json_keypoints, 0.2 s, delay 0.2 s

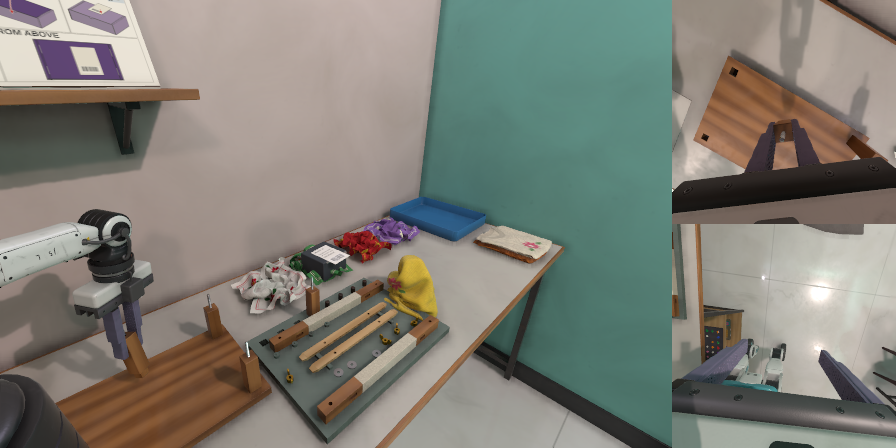R 416 -145 415, 0 0 -100, 0 -100 0, 128. L 129 707 121, -10 0 -100, 78 62 -8, 27. Base. Head 49 24. Camera 131 69 608, 60 69 -41, 75 -66 0
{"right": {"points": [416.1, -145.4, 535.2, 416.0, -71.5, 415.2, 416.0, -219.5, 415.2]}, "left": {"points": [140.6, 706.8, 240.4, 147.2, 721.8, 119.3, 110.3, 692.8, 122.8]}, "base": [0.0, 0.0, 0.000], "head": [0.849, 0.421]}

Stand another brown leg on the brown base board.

{"right": {"points": [416.0, -145.2, 535.6, 416.0, -71.3, 415.5, 416.0, -219.3, 415.6]}, "left": {"points": [55.4, 727.7, 235.6, 34.9, 737.5, 117.3, 28.5, 717.5, 118.7]}, "base": [-0.1, 0.0, 0.000]}
